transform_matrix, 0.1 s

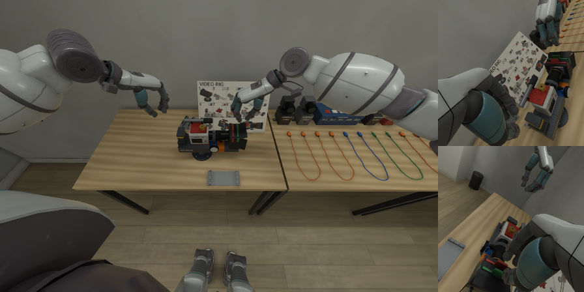R 579 -28 284, 0 8 -100, -10 99 8, 13, tips 21 41 153, 34 75 155, 9 76 155. L 499 302 348, 2 0 -100, -86 50 -1, 15, tips 21 -40 153, 33 -75 154, 9 -76 155. Base. Head 8 54. Camera 101 11 718, 58 8 -81, 14 -99 0
right matrix: -0.995 -0.096 0.003 0.579 -0.095 0.992 0.082 -0.028 -0.010 0.081 -0.997 0.284; gripper: 0.013; thumb: 0.021 0.041 0.153; index: 0.034 0.075 0.155; middle: 0.009 0.076 0.155
left matrix: -0.502 -0.865 0.016 0.499 -0.865 0.502 0.001 0.302 -0.009 -0.013 -1.000 0.348; gripper: 0.015; thumb: 0.021 -0.040 0.153; index: 0.033 -0.075 0.154; middle: 0.009 -0.076 0.155
base: 0.000 0.000 0.000
head: 0.142 0.945

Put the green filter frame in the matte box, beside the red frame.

right matrix: -0.996 -0.094 -0.001 0.568 -0.094 0.992 0.082 -0.070 -0.006 0.082 -0.997 0.308
left matrix: -0.502 -0.865 0.015 0.499 -0.865 0.502 0.002 0.302 -0.009 -0.012 -1.000 0.347; index: 0.033 -0.074 0.154
